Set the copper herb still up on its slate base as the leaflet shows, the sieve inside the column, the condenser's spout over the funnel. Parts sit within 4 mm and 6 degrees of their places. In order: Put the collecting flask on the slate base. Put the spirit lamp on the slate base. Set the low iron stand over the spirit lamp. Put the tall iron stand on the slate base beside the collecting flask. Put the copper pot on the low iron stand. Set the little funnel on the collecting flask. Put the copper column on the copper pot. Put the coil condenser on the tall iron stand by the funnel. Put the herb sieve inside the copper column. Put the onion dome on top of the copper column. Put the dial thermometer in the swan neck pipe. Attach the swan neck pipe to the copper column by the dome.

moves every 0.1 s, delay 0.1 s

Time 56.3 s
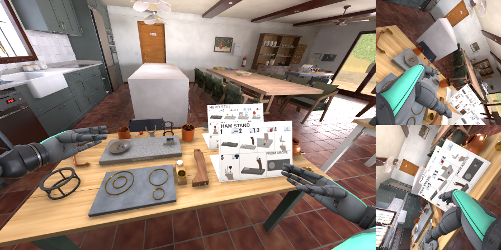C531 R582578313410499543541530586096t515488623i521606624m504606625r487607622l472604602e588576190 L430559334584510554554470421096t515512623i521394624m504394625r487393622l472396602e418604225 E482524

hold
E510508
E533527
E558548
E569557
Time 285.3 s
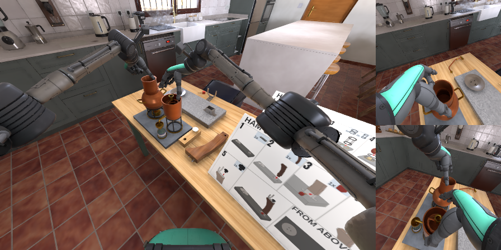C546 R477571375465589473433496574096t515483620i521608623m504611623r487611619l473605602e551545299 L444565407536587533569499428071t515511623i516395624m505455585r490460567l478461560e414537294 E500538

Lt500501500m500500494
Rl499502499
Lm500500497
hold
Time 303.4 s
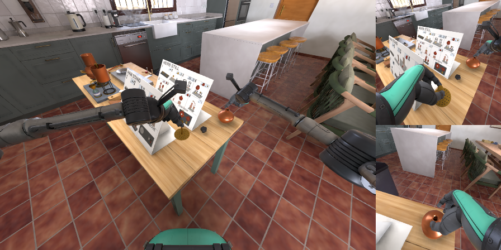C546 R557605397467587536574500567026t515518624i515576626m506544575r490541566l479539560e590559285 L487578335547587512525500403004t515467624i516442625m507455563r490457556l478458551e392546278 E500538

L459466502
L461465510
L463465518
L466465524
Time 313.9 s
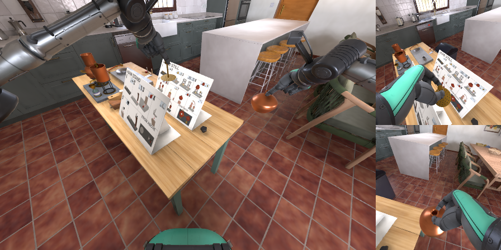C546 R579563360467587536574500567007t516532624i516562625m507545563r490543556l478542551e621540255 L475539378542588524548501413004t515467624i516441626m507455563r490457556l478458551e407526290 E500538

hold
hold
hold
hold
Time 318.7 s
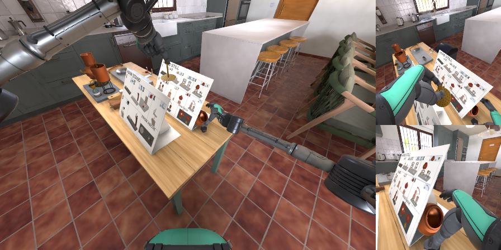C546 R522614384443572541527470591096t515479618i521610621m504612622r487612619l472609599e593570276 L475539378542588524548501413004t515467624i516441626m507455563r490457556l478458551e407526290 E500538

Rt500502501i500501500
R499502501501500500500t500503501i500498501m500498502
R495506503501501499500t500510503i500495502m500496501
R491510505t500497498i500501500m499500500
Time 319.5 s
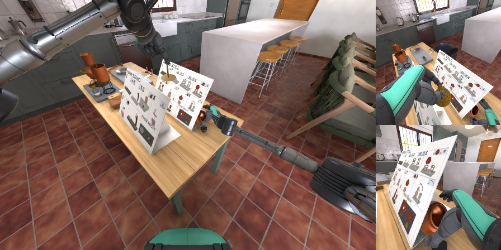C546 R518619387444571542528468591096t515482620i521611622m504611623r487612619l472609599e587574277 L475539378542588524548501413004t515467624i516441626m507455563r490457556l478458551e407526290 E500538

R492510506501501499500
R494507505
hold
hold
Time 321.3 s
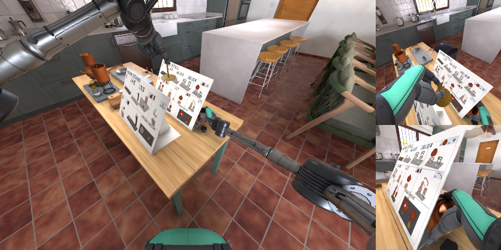C546 R514624390446572544529467590096t515483621i521606624m504599625r488600622l472600604e579578279 L475539378542588524548501413004t516467624i516441626m507455563r490457556l478458551e407526290 E500538

Rt500514505i499495502m500499501l500498501
Rt501526506i499489503m500496500
Rt501537506i499483504m500492500
Rt500535504i499481504m500488500r500495500
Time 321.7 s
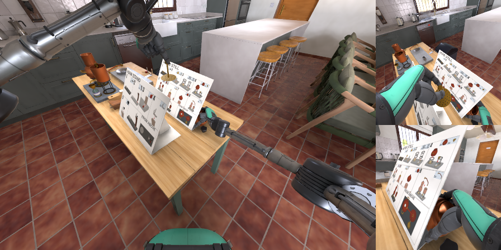C546 R514624390446572544529467590096t516490624i521605625m504599625r487598622l472597606e579578279 L475539378542588524548501413004t516467624i516441626m507455563r490457556l478458551e407526290 E500538

Rt499533503i499480504m500484500r500494501l500499500
Rr501493501l500498501
hold
Rt498534503m501486499
hold
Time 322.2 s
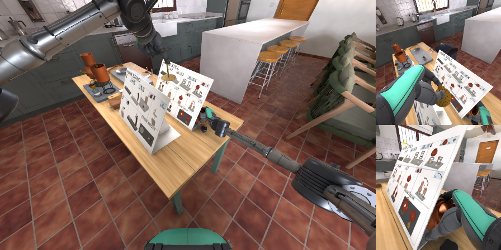C546 R514624390446572544529467590094t516491624i521602625m503597626r487596622l472594607e579578279 L475539378542588524548501413004t516467624i516441626m507455563r490457556l478458551e407526290 E500538

R501500500
R507497500
R513494501
R516491502
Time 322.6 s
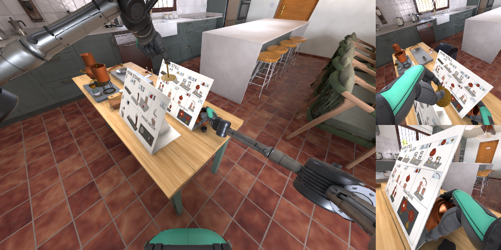C546 R517624390446572544529467590094t515490624i521601626m504597625r487596622l472595607e580577278 L475539378542588524548501413004t516467624i516441626m507455563r490457556l478458551e408526290 E500538

R516490502
R515490503496499498500t499534503i499484503e514478509
R515491503492498496500e515466515
R516490503490497495500
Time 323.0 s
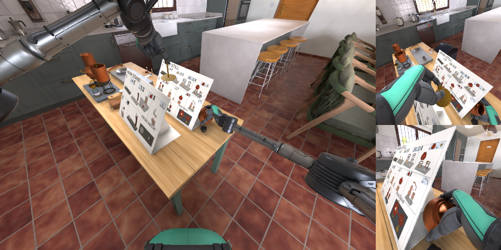C546 R523620391447574541528470591094t514490624i521601626m504597625r487596622l472595607e585573279 L475539378542588524548501413004t516467624i516441626m507455563r490457556l478458551e407526290 E500538

R517492502489497495500
R517492502489498496500
R517493500489498497500
R518494498489498498500
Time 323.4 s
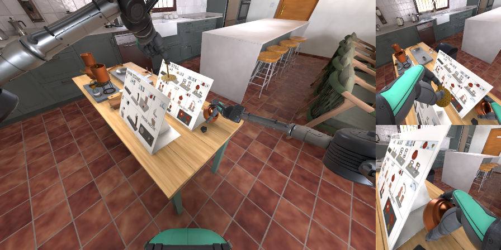C546 R530618392451583527524483596093t514490624i521601626m504597625r487596622l472595607e589557286 L475539378542588524548501413004t516467624i516441626m507455563r490457556l478458551e407526290 E500538

R518495497489498500500
R518496496490498503500
R517497495491498506500
R517500493492498508500
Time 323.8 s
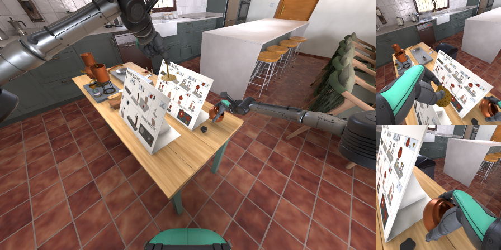C546 R538616390448585513521497598093t514491624i521601626m504597625r487596622l472595607e591547288 L475539378542588524548501413004t516467624i516441626m507455563r490457556l478458551e407526290 E500538

R516502493493497509500t499533503m500487500
R515506493495497510500
R513510494496497510500
R509513496496498510500
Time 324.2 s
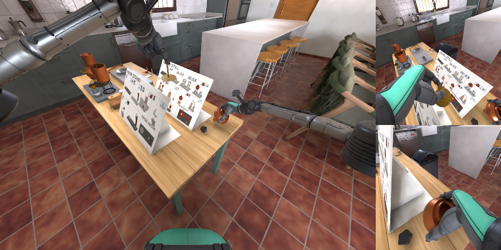C546 R544618387437578504517509598093t514490624i521601626m504597626r487596622l472595607e594551285 L475539378542588524548501413004t516467624i516441626m507455563r490457556l478458551e407526290 E500538

R504513498497498509500
R501509499499499506500
Rt500532504
hold
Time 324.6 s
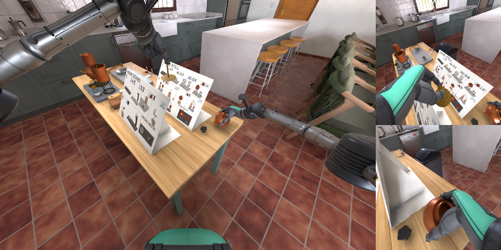C546 R545623386429570500513514598093t514491624i521601626m504597626r487596622l472595607e591559284 L475539378542588524548501413004t516467624i516441626m507455563r490457556l478458551e407526290 E500538

hold
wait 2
R500500500
R500502500
R500502499
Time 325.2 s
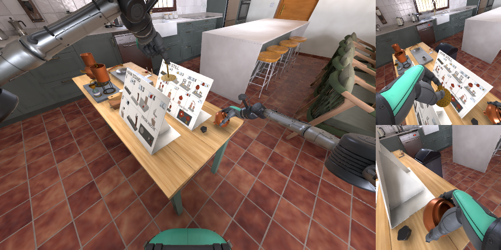C546 R545623386429570500513514598094t514490624i521601626m504597626r487596622l472595607e591559284 L475539378542588524548501413004t516467624i516441626m507455563r490457556l478458551e407526290 E500538

R500502499t500531504i499485503
R500502499
R500502500
R500501500
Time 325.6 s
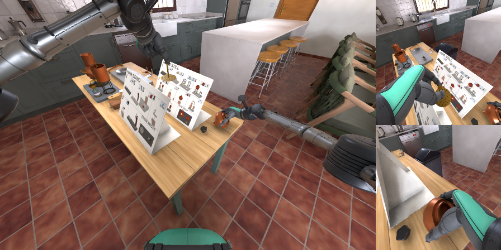C546 R545624386429570500513514598094t514490624i521601626m504597626r487596622l472595607e591560284 L475539378542588524548501413004t516467624i516441626m507455563r490457556l478458551e407526290 E500538

R500502499
R500502499
R500499500
hold
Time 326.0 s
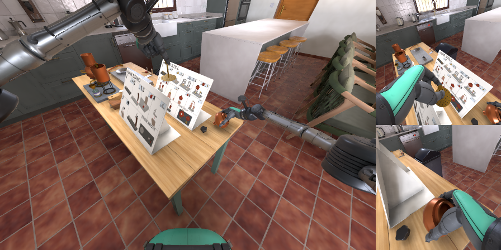C546 R546624387429570500514513598094t515490624i521601626m504597626r487596622l472595607e590561284 L475539378542588524548501413004t516467624i516441626m507455563r490457556l478458551e407526291 E500538

hold
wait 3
Rt499516503i499492502m500493500r500497500
R500499499t500501500i500499500m500499500r500499500
Rt500499500i500501500m500501500r500501500l500501500
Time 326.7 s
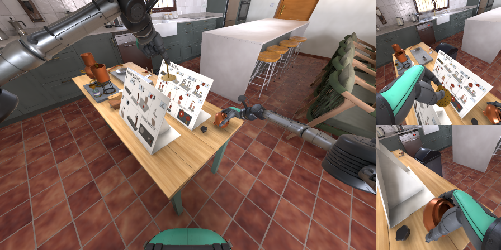C546 R545624386429570500513514598095t514489623i521602625m504597626r487596622l472595607e590560284 L475539378542588524548501413004t516467624i516441626m507455563r490457556l478458551e407526290 E500538

Rt500499499i500501500m500502500r500502500l500502499
Rt500499499i500502499m500503500r500503500l500503499
Rt500499499i500501500m500503500r500503500l500504498
Rt500492495i500510495m500512497r500512498l499510495
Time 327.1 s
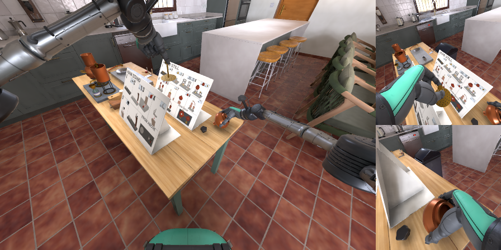C546 R546624386429570500514513598096t514486622i521603625m503600626r487598622l472596607e591560284 L475539378542588524548501413004t516467624i516441626m507455563r490457556l478458551e407526290 E500538

Rt500490494i500513493m500513496r501515496l500513492
Rt501493496i500508495l500511493
Rt501499499i500502499l500506495
Rt500503502r500502499
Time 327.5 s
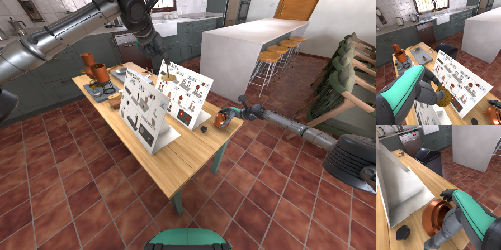C546 R545624386429571500513514598096t515477617i521614619m503613622r488613619l472607600e591560284 L475539378542588524548501413004t516467624i516441626m507455563r490457556l478458551e407526290 E500538

R500500500t498504502l499504497
Rt499502501
Rt502500500
Rt502500500
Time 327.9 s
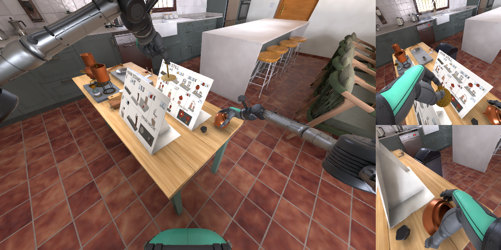C546 R545624386429571500513514598096t514481619i521613620m503613622r488614618l472609599e590560284 L475539378542588524548501413004t516467624i516441626m507455563r490457556l478458551e407526290 E500538

Rt501500500
hold
hold
Lt500487496
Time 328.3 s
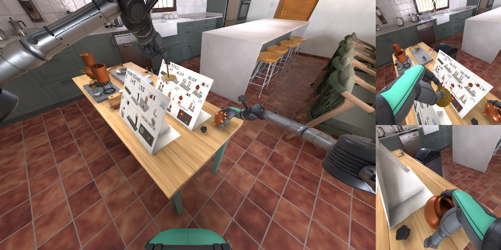C546 R545624386429571500513514598096t515481619i521613620m503613622r488614618l472610599e590560284 L475539378542588524548501413004t516467624i516441626m507455563r490457556l478458551e407526290 E500538

Rt500499500m501501499r500501499
R499499500500499498500i500501500l500503498
R499500501500499494500i500500499l500502498
R499500502501498490500t500498499i500501499m500502499r500502499l500503498
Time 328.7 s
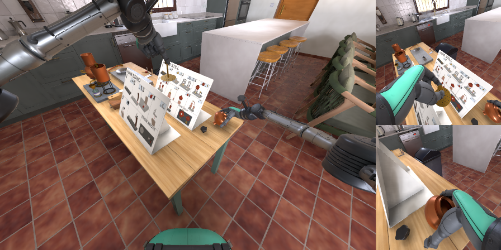C546 R545624387431572499513513598096t515480619i521614620m504614621r488615617l472611598e590560284 L475539378542588524548501413004t515467624i516441626m507455563r490457556l478458551e407526290 E500538

R499499502501497487500t500500499i500499500m499500500r500499500l500499500
R498499502501497485500t500498499i500503499m500502499r500502499l500502498
R498499503501497483500i500502499
R498500502501497481500
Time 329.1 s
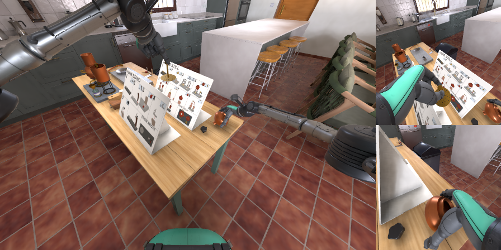C546 R545625387446584498512510599096t515479618i521615619m504615620r488615617l472612596e590555286 L475539378542588524548501413004t515467624i516441626m507455563r490457556l478458551e407526290 E500538

R498500500501497481500l500501500
R498499500501497481500
R498499500501497481500e489483510
R498500500501496481500
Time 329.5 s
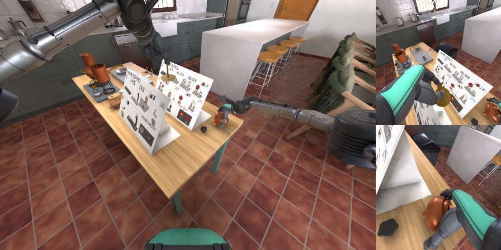C546 R545626388471596498509505599096t515478618i521616619m504616620r488617616l472614595e587548290 L475539378541588524548501413004t515467624i516441626m507455563r490457556l478458551e407526290 E500538

R498500500501496481500
R499500499501497481500
R499500499501497481500
R498500499501497481500e482492508
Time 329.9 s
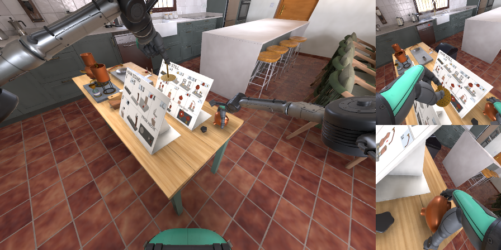C546 R546626388499600499505502600096t515478618i521616619m504616620r488617616l472614595e581543294 L475539378542588524548501413004t515467624i516441626m507455563r490457556l478458551e407526290 E500538

R498500500501497482500 Lt502487496
R498500500501496482500
R498501499500496481500
R499501499501497481500
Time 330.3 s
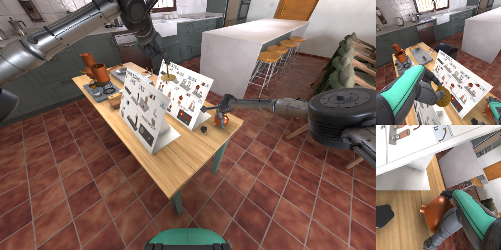C546 R547626388525597500500499600096t515478618i521616619m504616620r488617616l472614595e574541297 L475539378542588524548501413004t515467624i516441626m507455563r490457556l478458551e408526290 E500538

R499500499501497481500
R499500500501497481500e480508503
R498501500501497481500
R498501499501497481500e482515500
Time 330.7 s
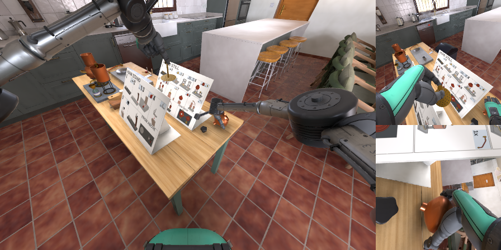C546 R547626388551586503496499600096t515478618i521616619m504616620r488617616l472614595e565542299 L475539378541588524548501413004t515467624i516441626m507455563r490457556l478458551e407526290 E500538

R499500499501496481500e484518498
R500501499501496482500e485519497
R499501499501497484500
R499502499501498487500
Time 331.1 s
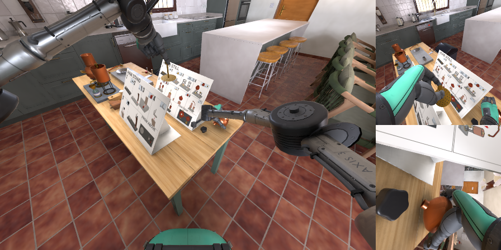C546 R548626388572569508490499600096t515478618i521616619m504616620r488617616l472614595e558550298 L475539378542588524548501413004t515467624i516441626m507455563r490457556l478458551e407526290 E500538

R500500500501498489500
R500500500500499493500
hold
hold
